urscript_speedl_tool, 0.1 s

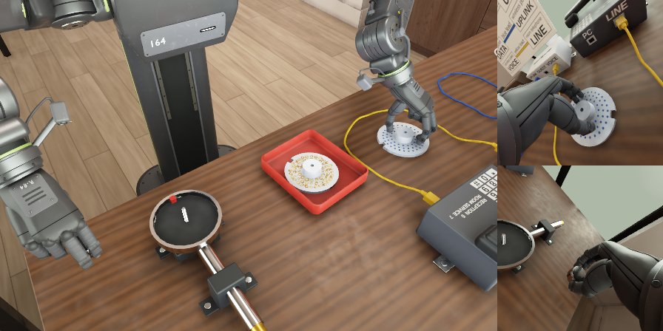R -228 404 253, 0 100 0, 68 0 -73, 24, tips 12 21 104, 20 57 106, 5 57 105, -9 36 47, -18 35 43. L 306 516 580, 0 100 0, -84 0 54, 47, tips 13 -10 105, 20 -72 106, 5 -68 106, -8 -34 55, -18 -33 50. Camera 538, -3 72 69, 100 4 0

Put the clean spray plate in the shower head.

speedl(in_tool([0.000, 0.000, 0.000, 0.00, 0.00, 0.00]), a=5) # right
rq_move(227) # right
set_thumb([0.000, 0.000, 0.000]) # right
set_index([0.000, 0.000, 0.000]) # right
set_middle([0.000, 0.000, 0.000]) # right
set_ring([0.000, 0.000, 0.000]) # right
set_little([0.000, 0.000, 0.000]) # right
speedl(in_tool([0.000, 0.000, 0.000, 0.00, 0.00, 0.00]), a=5) # left
rq_move(128) # left
set_thumb([0.004, -0.011, 0.000]) # left
set_index([0.000, 0.011, 0.000]) # left
set_middle([0.000, 0.021, 0.000]) # left
set_ring([0.000, 0.000, 0.000]) # left
set_little([0.000, 0.000, 0.000]) # left
